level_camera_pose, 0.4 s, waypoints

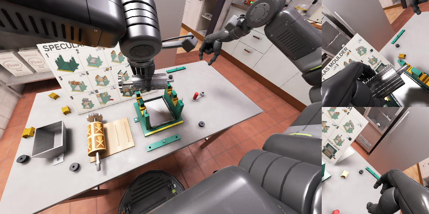R 224 255 476, 0 100 0, -54 0 84, 23, tips 15 20 125, 15 73 126, 6 44 74, -10 40 66, -21 40 59. L -34 262 309, 0 100 0, 16 0 -99, 49, tips 15 -15 124, 21 -79 125, 4 -79 125, -12 -79 121, -28 -87 110. Base. Camera 1267, 5 80 60, 100 -6 0
R556564369500600500446500584023t500500500i500500500m500500500r500500500l500500500 L491565327500600500516500401049t500500500i500500500m500500500r500500500l500500500 B500500500

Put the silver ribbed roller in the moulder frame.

R556564369500600500445500583024r500500499l499500500 L498573332499600500537500407035t500461488i499523495m500513497r500506499l500499500
